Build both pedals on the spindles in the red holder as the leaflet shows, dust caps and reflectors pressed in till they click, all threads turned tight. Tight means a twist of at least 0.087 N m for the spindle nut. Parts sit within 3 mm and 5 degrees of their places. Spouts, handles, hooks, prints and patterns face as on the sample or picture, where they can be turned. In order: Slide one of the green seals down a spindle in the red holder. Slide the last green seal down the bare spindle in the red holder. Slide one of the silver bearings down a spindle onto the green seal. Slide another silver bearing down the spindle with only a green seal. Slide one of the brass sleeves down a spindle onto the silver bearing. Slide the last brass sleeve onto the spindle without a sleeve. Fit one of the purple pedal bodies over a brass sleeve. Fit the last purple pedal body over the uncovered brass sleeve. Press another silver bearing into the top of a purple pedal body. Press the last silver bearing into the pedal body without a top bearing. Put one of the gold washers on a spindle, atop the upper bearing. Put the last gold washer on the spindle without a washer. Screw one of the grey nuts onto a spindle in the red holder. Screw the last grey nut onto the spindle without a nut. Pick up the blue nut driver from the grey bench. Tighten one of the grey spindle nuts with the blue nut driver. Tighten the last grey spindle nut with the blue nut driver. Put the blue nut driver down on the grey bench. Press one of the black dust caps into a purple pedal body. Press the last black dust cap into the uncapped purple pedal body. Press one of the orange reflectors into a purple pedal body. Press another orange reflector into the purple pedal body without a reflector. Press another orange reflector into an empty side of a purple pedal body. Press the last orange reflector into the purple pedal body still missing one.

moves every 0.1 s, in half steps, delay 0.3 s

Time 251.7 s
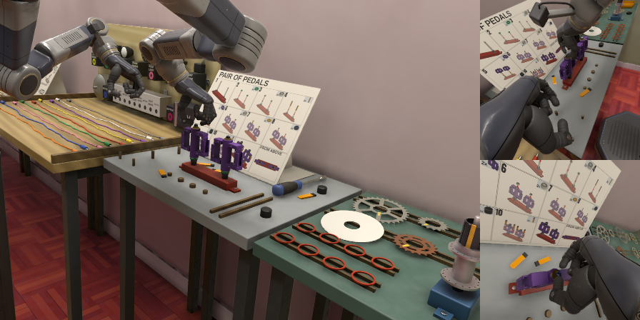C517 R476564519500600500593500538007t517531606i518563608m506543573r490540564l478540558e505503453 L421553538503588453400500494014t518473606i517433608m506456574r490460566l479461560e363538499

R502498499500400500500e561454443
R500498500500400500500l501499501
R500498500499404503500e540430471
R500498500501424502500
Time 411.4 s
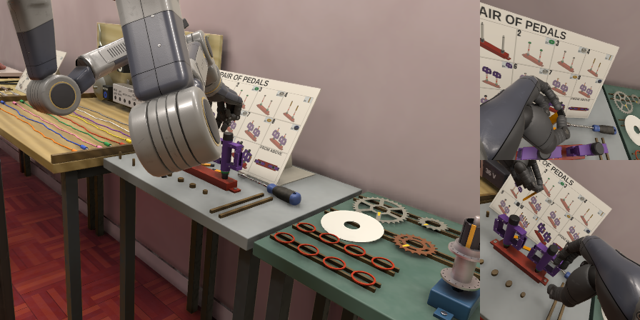C517 R491554476499597525553479582034t515522624i524571625m506572626r490541566l479540559e485530365 L484544527563554444443483420003t518467607i519442607m506455563r490457556l478459551e394544476

L458530504486510467500
L458530504488510466500
L462526503490510470500t500495497i500505497
L468522502489508474500
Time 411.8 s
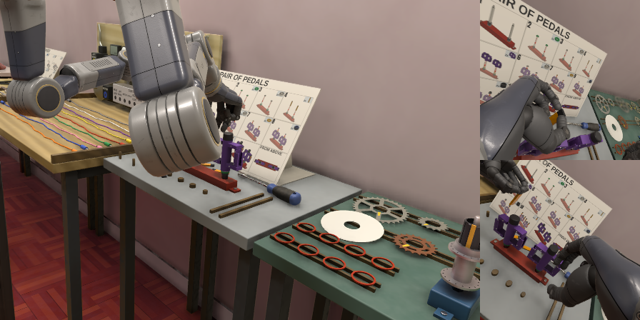C517 R491554476499597525553479582034t515522624i524571625m506572626r490541566l479540559e485530365 L475550527569532435434490426003t518467607i519442607m506455563r490457556l478459551e388544473

L477516501492506481500t500496498i501504498
L485510500497504486500
L491502499t500495498
L496500500499502498500
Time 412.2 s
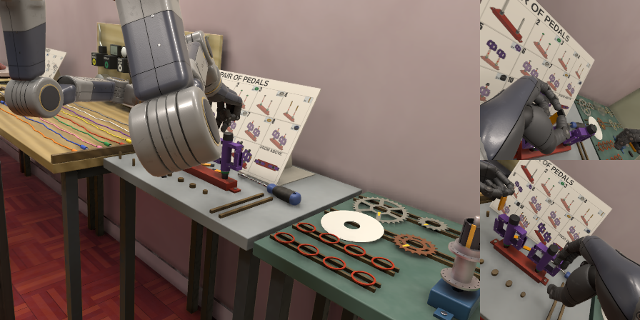C517 R491554476499597525553479582034t515522624i524571625m506572626r490541566l479540559e485530365 L468554528569513429428499430003t518467607i518442607m506455563r490457556l478459551e389544474

hold
L499498498
hold
hold
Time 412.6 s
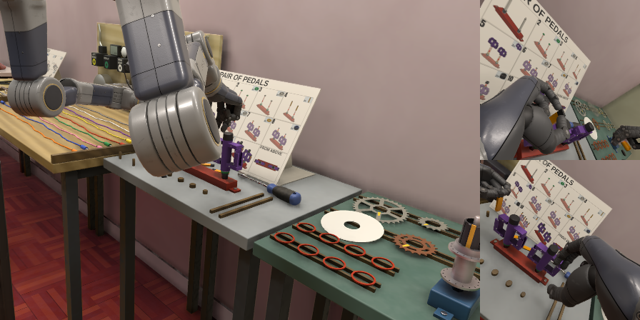C517 R491554476499597525553479582034t515522624i524571625m506572626r490541566l479540559e485530365 L467555528569511428428500431003t518467607i519442607m506455563r490457556l478459551e390544474

L501502497497500499500
L503506497494502496500
L505510496493502494500
L503516497496502495500
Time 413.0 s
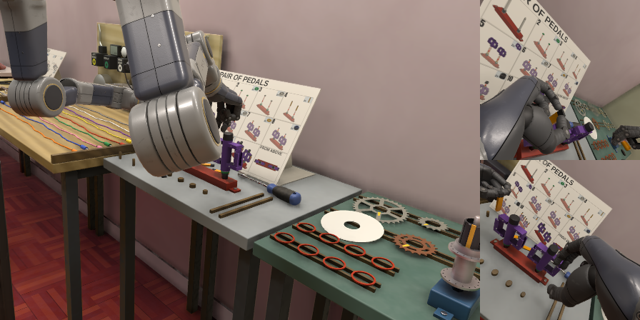C517 R491554476499597525553479582034t515522624i524571625m506572626r490541566l479540559e485530365 L468555528569510428427500431003t518467607i519442607m506455563r490457556l478459551e389544474

L500516496
L498514496499500498500
L499514498
L499514498
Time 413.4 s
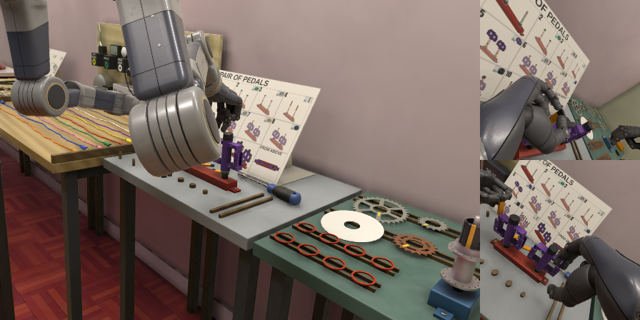C517 R491554476499597525553479582034t515522624i524571625m506572626r490541566l479540559e485530365 L469558527568505427426500432003t518467607i519442607m506455563r490457556l478459551e391544475

L499512498
L499510498
hold
hold
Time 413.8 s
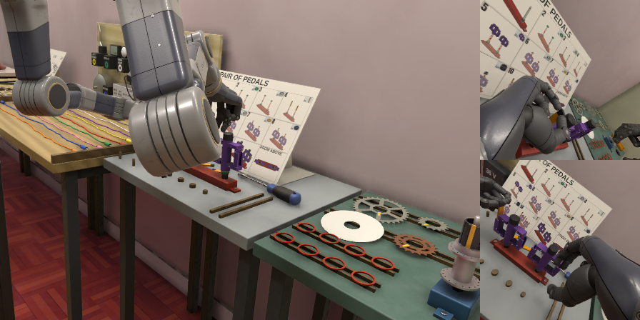C517 R491554476499597525553479582034t515522624i524571625m506572626r490541566l479540559e485530365 L469561527568505427427500432003t518467607i519442607m506455563r490457556l478459551e391544476

hold
L499506498t501494497i501505497r500500501
L499512498t501491496i501508496m500500501
L499514498t501489495i501510495
L497512499t501491496i501507496m500500499
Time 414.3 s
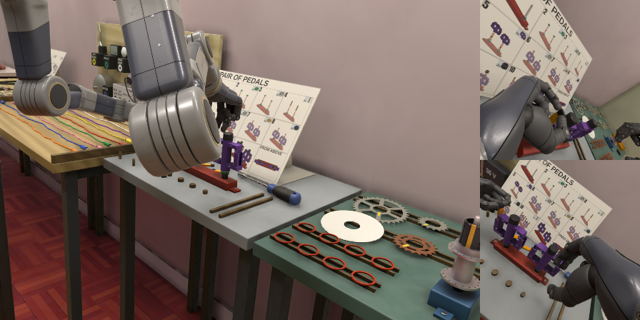C517 R491554476499597525553479582034t515522624i524571625m506572626r490541566l479540559e485530365 L469562527568505427427500432003t518467607i519442607m506455563r490457556l478459551e391544476

L497508499t500497499i501503499m500500499
Lt500501500i501500500
Lt500502500i500498500
Lt500504500i500496500
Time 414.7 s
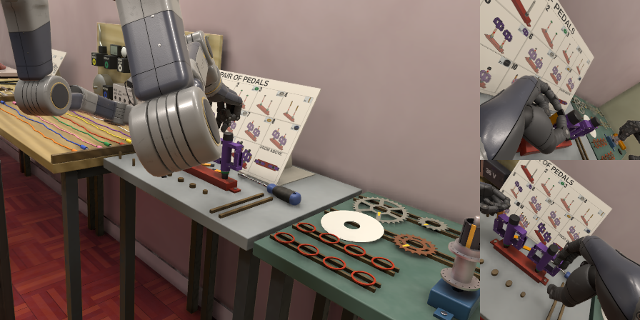C517 R491554476499597525553479582034t515522624i524571625m506572626r490541566l479540559e485530365 L469565527568505427427500432003t518467607i518442608m506455564r490457557l478459551e392544477

Li499495500m500501502r500501501l500501501
Lt500502500i499496500m500501506r500502503
Lm500502507r500503504l500502505
L499498498501500502500m500501507r500501506l501501504
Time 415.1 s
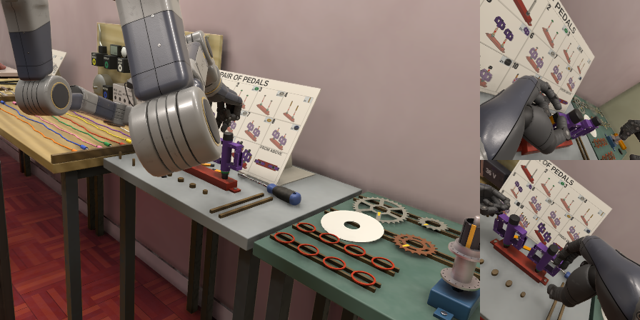C517 R491554476499597525553479582034t515522624i524571625m506572626r490541566l479540559e485530365 L469565527568505427427500432007t518469607i519439608m506455563r490458557l478459551e392544477

L499496498507500506500m500500505r500500505
L497496499511500511500m500499504l501500502
L497494499518500517500r500500502l500500502
L498492501524500522500t500495499i500504500r500500502l500500503
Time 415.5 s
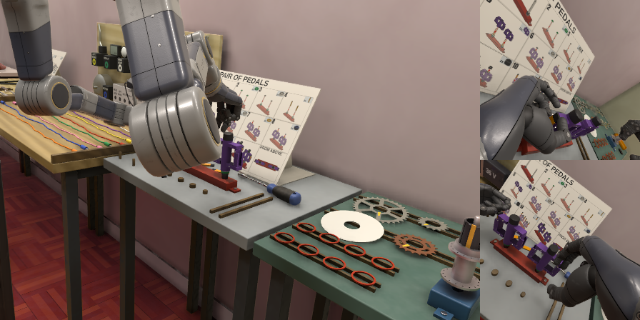C517 R491554476499597525553479582034t515522624i524571625m506572626r490541566l479540559e485530365 L469565527568506427427500432009t518470607i518436608m506457571r490460562l478461556e392544476

L497490499527500524500t500496498i500503499
L497490499525500524500t501491496i502508496m500500497r500500498l501500499
L499492498526498526500t500498500i501505500m500500501r500500501l500500501
L499492498528498525500t500499501m500500501r500500501
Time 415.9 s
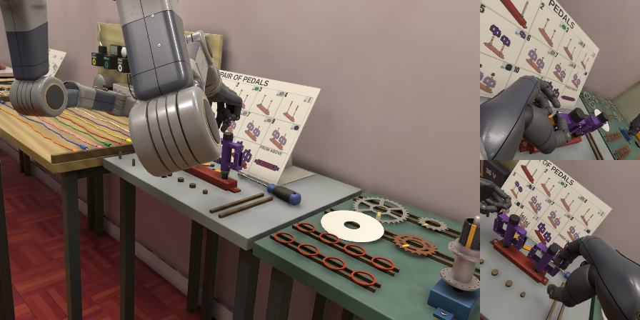C517 R491554476499597525553479582034t515522624i524571625m506572626r490541566l479540559e485530365 L469564527565527429427500432006t518468607i518438608m507456574r490460565l478461559e389544474

L499494498527500524500t499501502i499502502
L499494498525500524500t500499501i500504501
L499494498525500524500t500497500i500505500
L501496497527500524500t500496500
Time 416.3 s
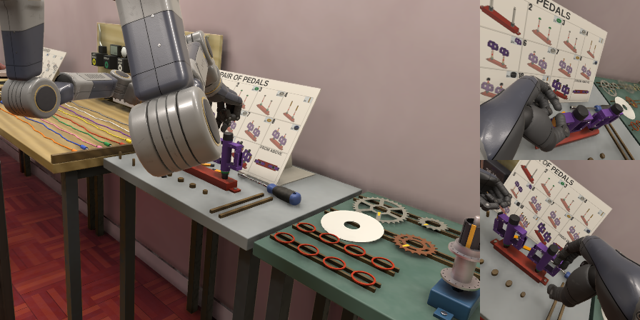C517 R491554476499597525553479582034t515522624i524571625m506572626r490541566l479540559e485530365 L468564527558552438427500431000t518464606i519443607m507456574r490460566l478461560e386545472

L501496497527500524500t500496500
L500496496526500526500t500496500
L498496496526500526500t500496500
L500496496527500524500t500495497i501506497m500500499r500500499l501500499
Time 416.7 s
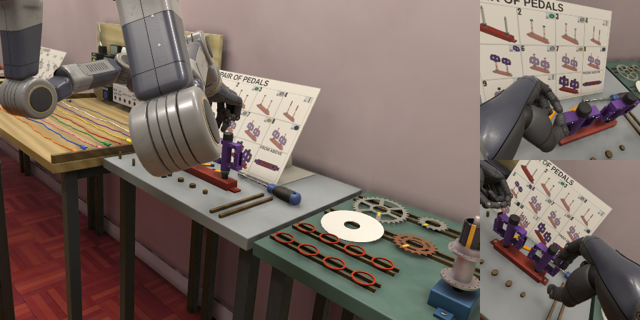C517 R491554476499597525553479582034t515522624i524571625m506572626r490541566l479540559e485530365 L468564528547573450427500431000t518461606i519448608m507456574r490460566l478461560e385545472

L500496496527500524500t501499498i501504498m500500497r500500497l501500497
L501496497525500524500
L501498497526498526500t500498499m500500497r500500497
L500500496525500524500m500500497r500500497l500500498
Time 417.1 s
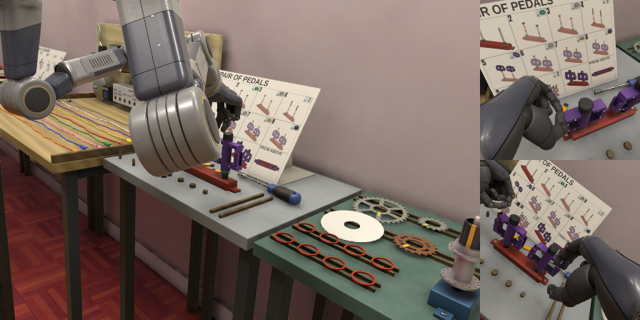C517 R491554476499597525553479582034t515522624i524571625m506572626r490541566l479540559e485530365 L468564528531589467428500431000t517459606i519448608m507456574r490460566l479461559e385545472

L501504497521500520500m500500497
L499510498516500513500t500498499i500502499r500499498l500499498
L499516498
L497518499503500501500
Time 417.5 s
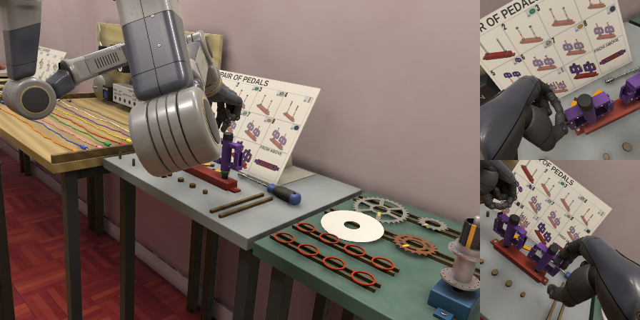C517 R491554476499597525553479582034t515522624i524571625m506572626r490541566l479540559e485530365 L468564528514598485428500431000t517460606i520449608m507456570r490460562l479461556e386545473

L497518499
L497520499t501495497i501505497
L497526497t502486492i503512492
L495532498t504479486i505519486m500499498r500499498l500500499
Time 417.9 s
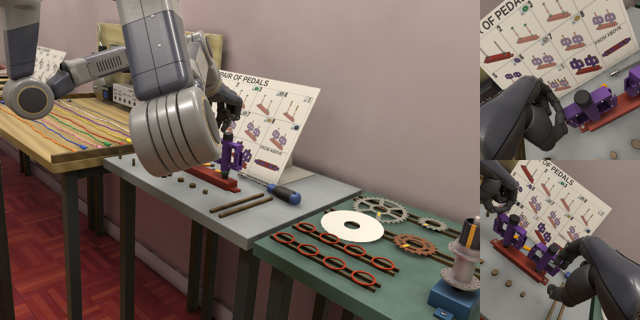C517 R491554476499597525553479582034t515522624i524571625m506572626r490541566l479540559e485530365 L468567528510599490428501431000t517460606i519449607m507456568r490459561l479460555e385545472

L497534497t504478486m500500497l500499498
L497536497i504519487r500499497
Lm500500497r500499497l500499498
Lt504479487l500499498
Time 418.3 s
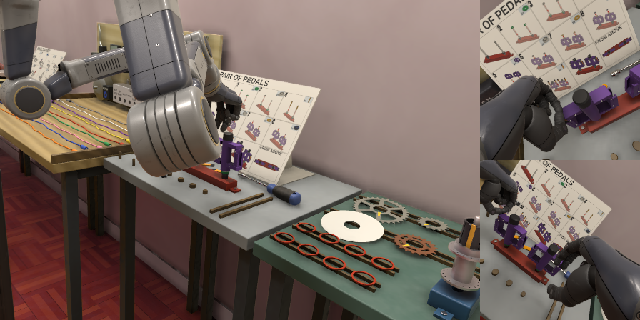C517 R490554476499597525553479582034t515522624i524571625m506572626r490541566l479540559e485530365 L468568528512599491428502430000t517460604i520449606m507456567r490459560l479460554e384545472

Lm500499498
hold
Lr499499499
L497528497
